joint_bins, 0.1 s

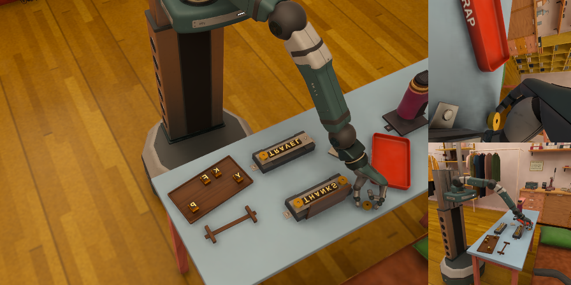R joints -22 87 55 -12 -50, 755 256 736, 49 -30 -82, 51 86 -1, 21, tips 15 22 124, 15 72 125, 6 43 74. Torso joints 712. Camera 1162 -397 1894, -55 22 -80, 38 92 -1

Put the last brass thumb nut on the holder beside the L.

128 128 128 128 128 54 128 130 128 128 127 128 128 128 128 128
